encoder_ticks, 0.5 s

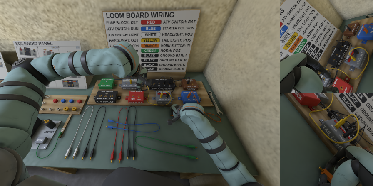R joints 28 18 -32 108 42 -99 58, 468 -68 -3, 0 0 -100, 95 31 0, 2, tips 15 28 90, 16 47 91, 5 37 53. L joints 77 56 -55 126 92 -109 107, 452 101 212, 1 0 -100, -98 17 -1, 12, tips 12 -21 105, 13 -56 105, 5 -37 63. Torso joints 279. Base. Head 14 43. Camera 119 20 545, 64 18 -74, 24 -97 -2
2370,2253,1679,3281,2529,926,2709,2,15,28,90,16,47,91,5,37,53,2921,2681,1423,3483,3095,812,3271,12,12,-21,105,13,-56,105,5,-37,63,279,0,0,2048,2206,2538

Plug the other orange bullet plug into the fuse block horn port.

2378,2247,1692,3298,2551,886,2720,0,16,36,86,17,40,87,5,38,52,2921,2681,1423,3483,3095,812,3271,13,13,-22,104,13,-57,105,5,-37,63,279,0,0,2048,2206,2538
